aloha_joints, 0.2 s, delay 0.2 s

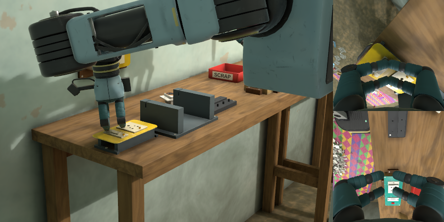R joints 104 91 -104 108 -90 89 -163, 395 -431 143, 0 0 -100, 100 0 0, 14, tips 19 -15 109, 19 15 109, -19 15 109, -19 -15 110. L joints 73 31 -88 92 -98 85 14, 455 107 31, -11 -5 -99, 69 -73 -4, 0, tips 19 5 109, 19 -7 109, -19 -5 108, -19 5 109. Torso joints 673. Base. Camera -313 898 434, 59 -75 -31, -79 -62 0
[1.281, 0.541, -1.539, 1.602, -1.710, 1.488, 0.250, 0.00, 0.019, 0.005, 0.109, 0.019, -0.007, 0.109, -0.019, -0.005, 0.108, -0.019, 0.005, 0.109, 1.809, 1.590, -1.823, 1.886, -1.568, 1.552, -2.846, 0.12, 0.019, -0.015, 0.109, 0.019, 0.015, 0.109, -0.019, 0.015, 0.109, -0.019, -0.015, 0.110, 0.673, 0.000, 0.000, 0.000]

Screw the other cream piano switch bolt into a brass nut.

[1.321, 0.566, -1.593, 1.627, -1.706, 1.514, -0.886, 0.00, 0.019, -0.003, 0.102, 0.019, 0.008, 0.097, -0.019, 0.007, 0.098, -0.019, -0.008, 0.097, 1.810, 1.590, -1.823, 1.886, -1.568, 1.553, -2.846, 0.12, 0.019, -0.015, 0.109, 0.019, 0.015, 0.109, -0.019, 0.016, 0.109, -0.019, -0.015, 0.110, 0.673, 0.000, 0.000, 0.000]
